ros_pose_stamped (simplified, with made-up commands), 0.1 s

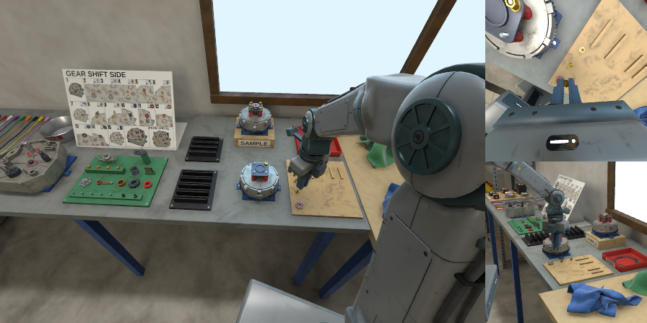R 448 151 88, 0 0 -100, 83 -55 0, 9. Base. Head 21 46. Camera -2 178 617, 65 24 -72, 35 -94 0
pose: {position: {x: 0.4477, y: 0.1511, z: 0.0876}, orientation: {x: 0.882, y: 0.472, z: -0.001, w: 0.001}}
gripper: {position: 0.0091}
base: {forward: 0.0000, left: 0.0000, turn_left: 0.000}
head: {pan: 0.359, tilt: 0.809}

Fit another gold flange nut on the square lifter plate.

pose: {position: {x: 0.4473, y: 0.1596, z: 0.1132}, orientation: {x: 0.753, y: 0.659, z: -0.005, w: 0.001}}
gripper: {position: 0.0003}
head: {pan: 0.356, tilt: 0.809}
